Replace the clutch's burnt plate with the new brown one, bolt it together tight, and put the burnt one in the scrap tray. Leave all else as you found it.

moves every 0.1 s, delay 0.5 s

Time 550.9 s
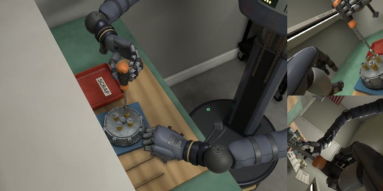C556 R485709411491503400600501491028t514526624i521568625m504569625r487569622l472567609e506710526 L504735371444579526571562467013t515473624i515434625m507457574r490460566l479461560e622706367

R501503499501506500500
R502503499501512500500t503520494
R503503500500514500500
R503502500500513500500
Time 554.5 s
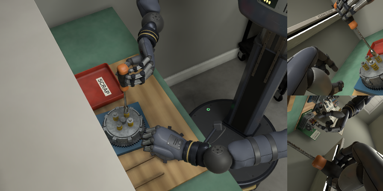C556 R486710410420503440560501420026t515526624i520567625m504568625r487568621l472566609e498690536 L504735371444579526572561467013t515473624i515434625m507457574r490460566l479461560e622706367

R501500497500519499500t505544479i501479493m500492498r500495499
R501501497500519500500
R501501498500514500500
Rt505545478i499481494
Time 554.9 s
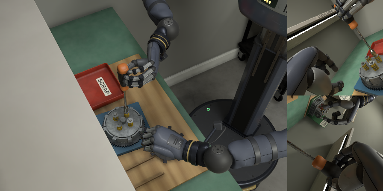C556 R486710410408503461539502408026t515526624i520566624m504567625r488567621l472566609e499700529 L504735371444579526572561467013t515473624i515434625m507457574r490460566l479461560e622706367

hold
hold
R499501503499494500500
R499500504499485500500t504539483i499484496m501496500r500498500
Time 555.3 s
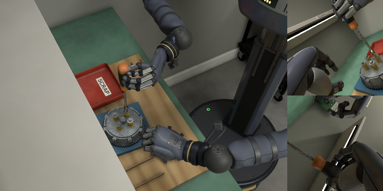C556 R487710409401503484516502401026t515525625i522565624m503566624r487566620l472566609e505712517 L504735371444579526572561467013t515473624i515434625m507457574r490460566l479461560e622706367

R498500505500481499500t503535486i499487497m501497500
R498499504500481499500t503532488i499487496
R499495502500488500500t502528490i500487496
R500489500500494500500t502526491
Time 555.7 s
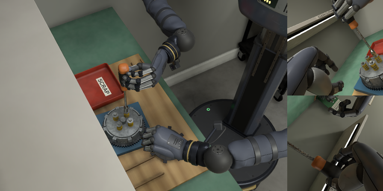C556 R487710409401503485515502401026t515525625i521565624m503566624r487566620l472566609e506714515 L504735371444579526572561467013t515473624i515434625m507457574r490460566l479461560e622706367

R498488497499491500500t501524492i500487496
R496492495499483500500
R493496494499476500500t500523493i499487497m500495499
R492498493499472500500t500522493i499488497r501496499
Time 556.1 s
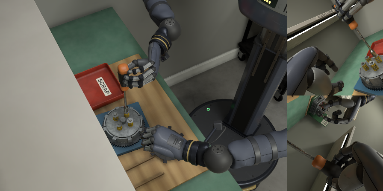C556 R486710410409503459541502409027t515526624i521568625m504569625r487569622l472566609e500702528 L504735371444579526572561467013t515473624i515434625m507457574r490460566l479461560e622706367

R492501493501473501500m500496499
R492503495502476500500
R493502495501477500500e519538488
R492501493500473500500
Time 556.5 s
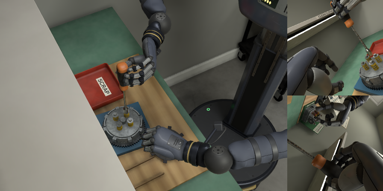C556 R486706408418503443557501418027t516526624i522568625m504569625r487568622l472566609e497693532 L504735370444579526571562467013t515473624i515434625m507457574r490460566l479461560e622706367

R491499490499470500500
R490499489499469500500
R491499489500470500500
R494500492500477500500t499521494
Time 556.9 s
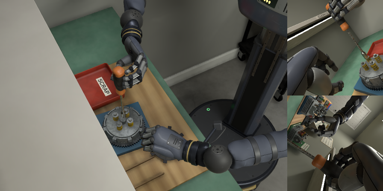C556 R483706404445504417583501445027t516526624i521568625m504569626r488568622l472566609e502698536 L504735371444579526572561467013t515473624i515434625m507457574r490460566l479461560e622706367

R497501495500485500500
R500501499500493500500
hold
R500500501501500501500
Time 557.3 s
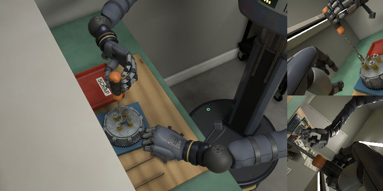C556 R480706400484502401599501484027t516526624i521568625m504569626r488568622l472566609e502707522 L504735371444579526572561467013t515473624i515434625m507457574r490460566l479461560e622706367

hold
hold
hold
hold
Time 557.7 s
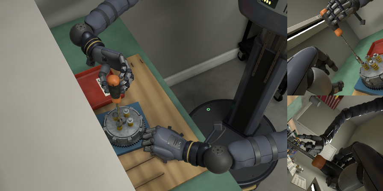C556 R480707398503502400600501503027t516526624i521568625m504569626r488568622l472566609e497705509 L504735371444579526572561467013t515473624i515434625m507457574r490460566l479461560e622706367

R501500501
hold
R500500500
hold
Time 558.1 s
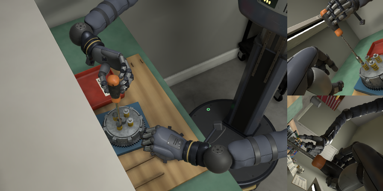C556 R479707398503503400600502503027t516526624i521568625m504569626r488568622l472566609e497705509 L504735371444579526572561467013t515473624i515434625m507457574r490460566l479461560e622706367

hold
R501500500
R501500500501499501500
R501501500502499502500
R500501500
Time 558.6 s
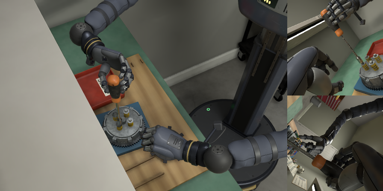C556 R479707398503503400600502503027t516526624i521568625m504569626r488568622l472566609e497705509 L504735371444579526572561467013t515473624i515434625m507457574r490460566l479461560e622706367

R500501500
R500501500t498521493i500488497r500497499
R500501501
R501502501
R500502500
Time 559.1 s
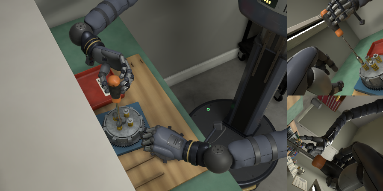C556 R480707398504505400600503504027t516526624i521568625m504569626r488568622l472566609e496705509 L504735371444579526572561467013t515473624i515434625m507457574r490460566l479461560e622706367

R500503500
R500503500
R500503500
hold
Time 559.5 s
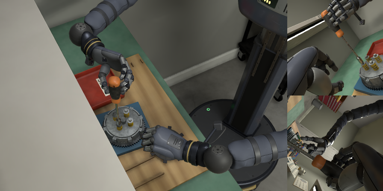C556 R480708398504505400600503504027t515526624i521568625m504569626r488569622l472566609e496705509 L504735371444579526572561467013t515473624i515434625m507457574r490460566l479461560e622706367

hold
R499503500500495500500
R498503499500489500500
R497503499501486500500
R497503498501486501500
R498503499501491501500t501521494m500495498
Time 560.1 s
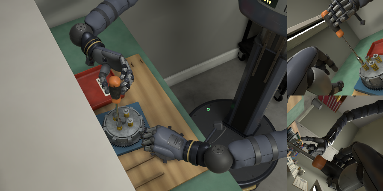C556 R480708398504504400600503504027t514526624i521568625m504569626r487569622l472566609e496705509 L504735371444579526571561467013t515473624i515434625m507457574r490460566l479461560e622706367

hold
hold
R500499501
R500495500500502500500
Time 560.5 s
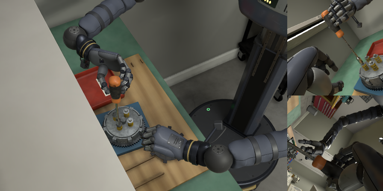C556 R480708398517504401599503517027t514526624i521568625m504569626r487569622l472566609e495703502 L504735371444579526571561467013t515473624i515434625m507457574r490460566l479461560e622706367

R501495500500507500500
R502497501500512500500
R503498502500513500500
R503498502500512500500
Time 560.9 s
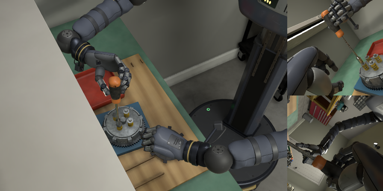C556 R480708398524505403597503524027t514526624i521568625m504569625r487569622l472566609e493702497 L504735371444579526571562467013t515473624i515434625m507457574r490460566l479461560e622706367

R502499501499507500500
hold
hold
R500500499500500500500
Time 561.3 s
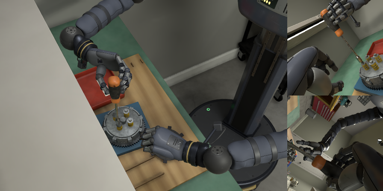C556 R479707398515505401599503515027t515526624i521568625m504569625r487569622l472566609e494703503 L503736370444579526572561467013t515473624i515434625m507457574r490460566l479461560e622706367

hold
hold
R501500500500500499500
R501501500
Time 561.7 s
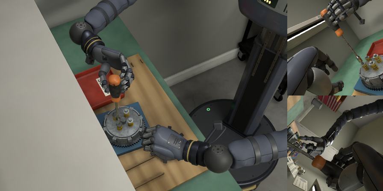C556 R480707398504505400600503504027t515526624i521568625m504569625r487569621l472566609e496704509 L504735371444579526572561467013t515473624i515434625m507457574r490460566l479461560e622706367

R500502500501500499500
R500502500
hold
R501501500
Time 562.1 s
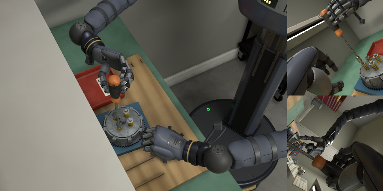C556 R480707398504505400600503504027t515526624i521568625m504569625r487569621l472566609e496704509 L504735371444579526572561467013t515473624i515434625m507457574r490460566l479461560e622706367

R501502500
R500502500
R500502500
R500503500
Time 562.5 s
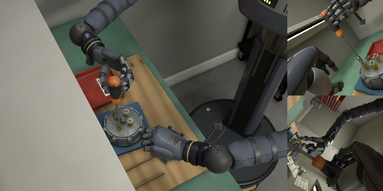C556 R480708398504505400600502504027t515526624i521568625m504569625r487569621l472566609e496704509 L504735371444579526572561467013t515473624i515434625m507457574r490460566l479461560e622706367

hold
hold
Rt502522494r500497500
hold
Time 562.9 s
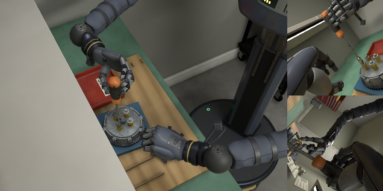C556 R480709398504505400600502504027t515526624i521568625m504569625r487569621l472566609e496705509 L504735371444579526572561467013t515473624i515434625m507457574r490460566l479461560e622706367

R500502500500499500500
R499502500500494500500
R498502500501489500500
R497502499501487500500
R497502499500487500500
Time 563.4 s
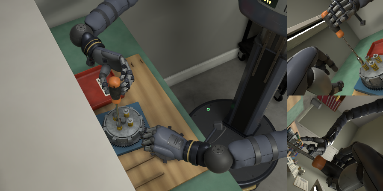C556 R480709398504505400600502504027t515526624i521568625m504569625r487569622l472566609e496705509 L504735371444579526572561467013t515473624i515434625m507457574r490460566l479461560e622706367

R498500499500491500500
hold
hold
hold
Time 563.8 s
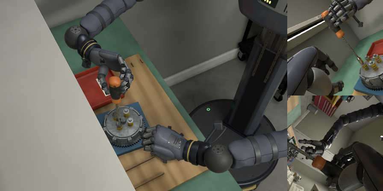C556 R480709398514505401599502514027t515526624i521568625m504569625r487569622l472566609e495704505 L504735371444579526571561467013t515473624i515434625m507457574r490460566l479461560e622706367

hold
Rr500496499
Rt502533487i499482494m501492497r501494499
R501501500t504542480i499477491m501489496r501493498
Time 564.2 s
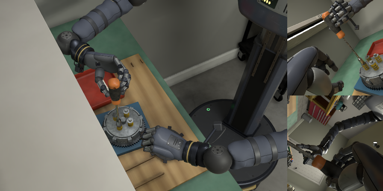C556 R479710398525505403597502525027t515526625i522568625m504569625r487569622l472566609e493702497 L504735371444579526572561467013t515473624i515434625m507457574r490460566l479461560e622706367

R502502501500504500500i499476491
R503502501500511500500t504543479i499475491m500488496r500493498l500498500
R503501501500516500500
R503501501500517500500l501497499
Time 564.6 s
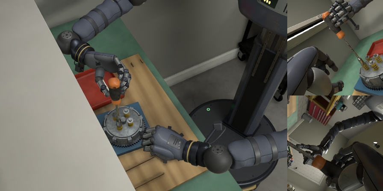C556 R479710398524505403597502525027t515526625i522568625m504569625r487569622l472566609e493702497 L504735371444579526572561467013t515473624i515434625m507457574r490460566l479461560e622706367

R503501501500517500500
R503501500500518500500
R503501500500518499500
R503501500500518500500t504545478i497477491m500490497
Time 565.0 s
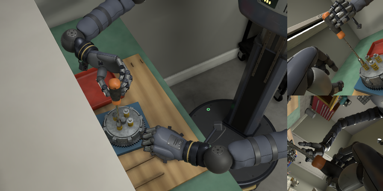C556 R480710398514505401599502514026t516527624i523567625m504568625r487568622l472565610e495703501 L504735371444579526572561467013t515473624i515434625m507457574r490460566l479461560e622706367

R502501500500518500500
R502501500500519500500
R502500499500519500500
R503500499501519500500t505546477m501492498r501497500
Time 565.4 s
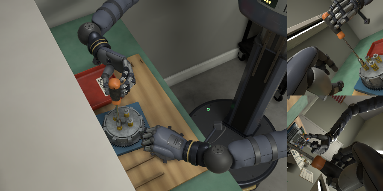C556 R480710398490505401599502490026t516526625i523566625m504567625r487567621l473563609e498706514 L504735371444579526572561467013t515473624i515434625m507457574r490460566l479461560e622706367

R502500500500515500500
R501500501500509499500
hold
R499500500500503500500
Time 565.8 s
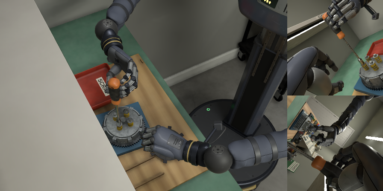C556 R480710398466505406594502466026t515525625i522565624m504566624r487566621l473563609e502707523 L504735371444579526572561467013t515473624i515434625m507457574r490460566l479461560e622706367

hold
hold
R498500502501494500500t504541482i498483495m500495500r500498500
R496500502501487500500t503537485i499485496m500496501
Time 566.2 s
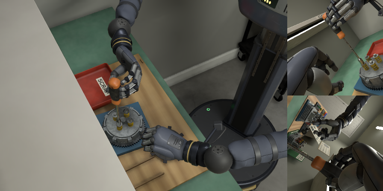C556 R481710398452505412588501452026t515524625i522565624m504566624r488566621l473563609e503705527 L504735371444579526572561467013t515473624i515434625m507457574r490460566l479461560e622706367

R496500502500483500500t502534487i499486496m500497500r500499500
R497499501500483500500t502531488i499486496
R498494501500489499500t502529490i499486496
R500489500500498499500t502527491
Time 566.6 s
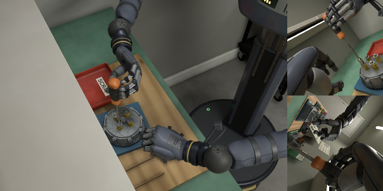C556 R481710397453505412588502453026t515524625i522565624m504566624r488566621l473563609e503705527 L504735371444579526572561467013t515473624i515434625m507457574r490460566l479461560e622706367

R501490503500507500500t501526491i500486496l500499500
R502493507500515500500e507497521
R501497510500523500500t500525492i499486496
R500499512500527500500t500524492
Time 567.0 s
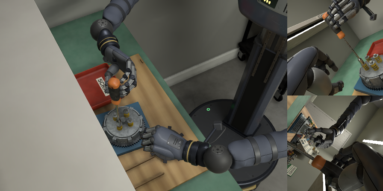C556 R480710398477505403597502477027t516526625i521567625m504568626r488568622l473564609e501707521 L503735371444579526572561467013t515473624i515434625m507457574r490460566l479461560e622706367

R499499511500527500500
R500498508499524500500
R499499507499520500500e480461504
R497501507500516500500e488477499
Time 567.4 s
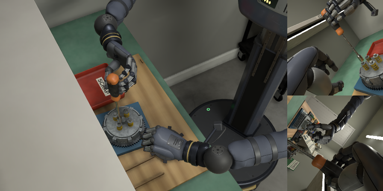C556 R479706400464506407593501464027t516526624i522568626m504568626r488568622l473564609e501705525 L504735371444579526572561467013t515473624i515434625m507457574r490460566l479461560e622706367

R498503505501511500500e494491498
R499501503500505501500e498497498
Rt499523493
hold
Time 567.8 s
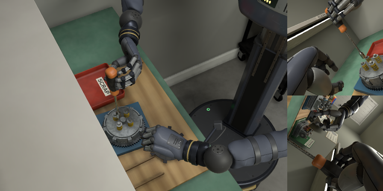C556 R478706405433505426574501433027t516526624i521568625m504568626r488568622l473564609e498692535 L504735371444579526572561467013t515473624i515434625m507457574r490460566l479461560e622706367

hold
R501500499502499501500
R501500499504499502500
R500499499
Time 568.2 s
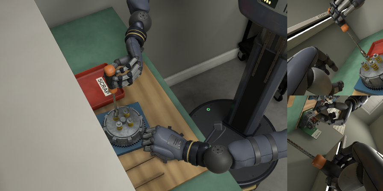C556 R477707407423505436564502423027t516526624i521568625m504568626r488568622l473564609e495686534 L504735371444579526572561467013t515473624i515434625m507457574r490460566l479461560e622706367

hold
hold
hold
R501501500
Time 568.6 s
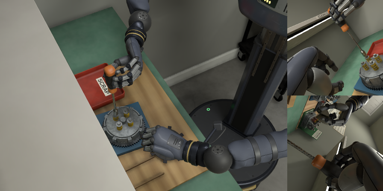C556 R477707406424506435565504424027t516526625i521568625m504568626r488568622l473564609e494686534 L504735371444579526572561467013t515473624i515434625m507457574r490460566l479461560e622706367

R501502500
R500502500
R500502500
hold
R501502501
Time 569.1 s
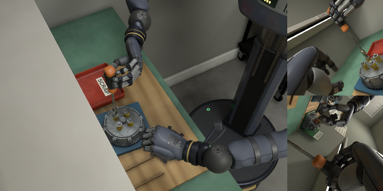C556 R477707406424506435565506424027t516526625i521568625m504568626r488568622l473564609e493684533 L504735371444579526572561467013t515473624i515434625m507457574r490460566l479461560e622706367

R500502501
R500502500
Rt498524492m500496499r500498500l501500500
hold
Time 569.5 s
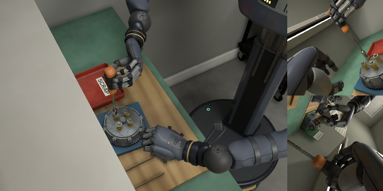C556 R477708406424506435565506424027t516526625i521568625m504568626r488568622l473564609e494685533 L504735371444579526572561467013t515473624i515434625m507457574r490460566l479461560e622706367

hold
R500501500t500534486i500480493m500492497r500495499
R500502500500502500500t503543479i499475490m500489496r500493498l500499500
R501502499500507500500
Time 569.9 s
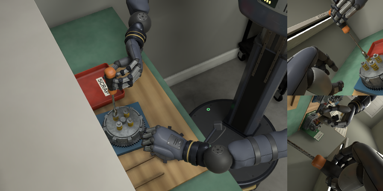C556 R477709406424506435565506424027t516526625i521568625m504568626r488568622l473564609e494686533 L504735371444579526572561467013t515473624i515434625m507457574r490460566l479461560e622706367

R502500498500513500500t503544478i499474490m501488496l500498500
R503500497500517500500
R503500497500518500500
R502500498500518500500
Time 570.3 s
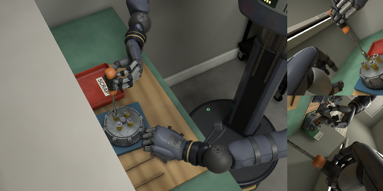C556 R477709406424506435565506424027t515526624i521568625m504568626r487568622l473564609e494686533 L504735371444579526572561467013t515473624i515434625m507457574r490460566l479461560e622706367

R501500498500518500500
R501500498501518500500m500490497r501495499l500499500e504523473
R501500497501518500500
R501501497500519500500
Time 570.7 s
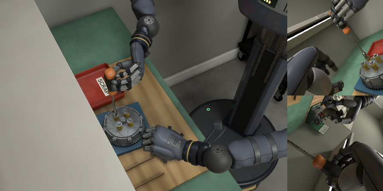C556 R477710406414506449552505414026t516527624i522567625m504568625r487567622l473563609e494690529 L504735371444579526572561467013t515473624i515434625m507457574r490460566l479461560e622706367

R501501497500519500500t502546476i497477491m500491498r500497500l499500500
R500500498501519499500
R500500498501518499500
R500500499500513500500
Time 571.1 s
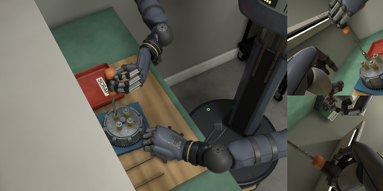C556 R477710406404506471529505404026t516526625i523566625m504567625r487566621l474562609e495699519 L504735371444579526572561467013t515473624i515434625m507457574r490460566l479461560e622706367

hold
hold
hold
Rm501493499
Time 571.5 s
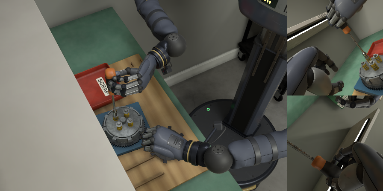C556 R477710405400506495505505400026t515525625i520565624m504566624r487565621l473562609e499709507 L504735371444579526572561467013t515473624i515434625m507457574r490460566l479461560e622706367

hold
R500499501500497500500t502542481i500481494m501495500
R500499503500486500500t501538484i500483495m501496500r500499500l500501500
R499499505500479500500t500535486i500485496m500497500
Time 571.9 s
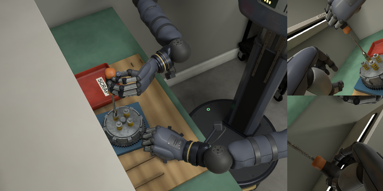C556 R477710405400506504496505400026t515525625i520565624m503566624r487565621l473562609e501712502 L504735371444579526572561467013t515473624i515434625m507457574r490460566l479461560e622706367

R499499506500475499500t500532488i500485496
R500496504500480499500t500529489m500495499l500499500e487467533
R501492502500490500500t499527490i500484495r501496499
R504489498500494500500t499526491
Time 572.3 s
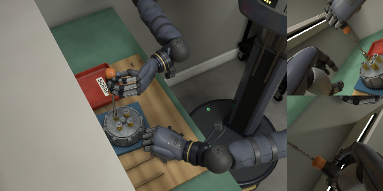C556 R477710405400506501499505400026t515525625i520565624m504566624r487565621l473562609e501711504 L504735370444579526572562467013t515473624i515434625m507457574r490460566l479461560e622706367

R507491497500490500500i499484495
R511494497500482500500t499526492i499485496r500497499
R515498497500475500500i499486496
R517499497500472500500t499525492m501495499
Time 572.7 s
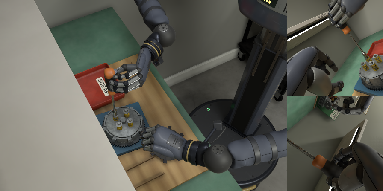C556 R477709406405506470531505405026t515527624i521568626m504568626r487568622l472564609e495698520 L503735371444579526572561467013t515473624i515434625m507457574r490460566l479461560e622706367

R517500496500471500500
R515501495500475500500
R510503496500482500500
R506503498500490500500
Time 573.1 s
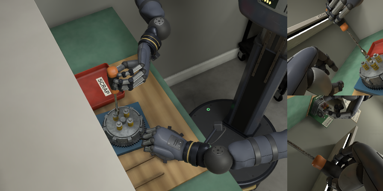C556 R480706404411506454546505411027t515526624i521568625m504568626r487568622l472564609e493691525 L504735370444579526572562467013t515473624i515434625m507457574r490460566l479461560e622706367

hold
R500500500500499500500
hold
hold
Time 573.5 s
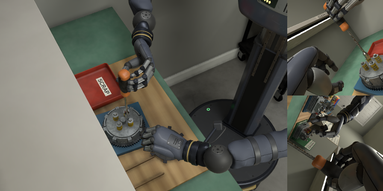C556 R488706402436506424577505436027t515526625i521568625m504568626r487568622l473564609e494687532 L504735371444579526572561467013t515473624i515434625m507457574r490460566l479461560e622706367

hold
hold
hold
R500498501
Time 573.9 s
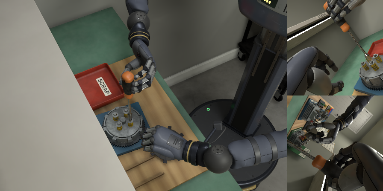C556 R490707401443506418582505443027t515526625i521568625m504568626r487568622l473563609e495689533 L504735371444579526572561467013t515473624i515434625m507457574r490460566l479461560e622706367

hold
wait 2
R501501500499500500500
R501503501498500499500
hold
